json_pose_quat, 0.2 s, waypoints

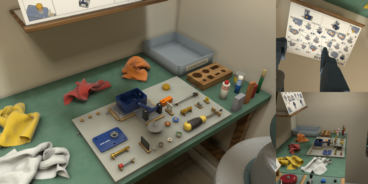R 632 -92 657, 88 -10 -47, 11 99 -1, 90. Base. Camera 13 436 695, 59 -53 -60, -66 -75 0
{"arm": {"position": [0.632, -0.092, 0.657], "rotation": [0.516, 0.044, 0.855, -0.030], "gripper": 0.090}, "base": [0.000, 0.000, 0.000]}

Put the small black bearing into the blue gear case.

{"arm": {"position": [0.618, -0.087, 0.627], "rotation": [0.470, 0.010, 0.882, -0.027]}}
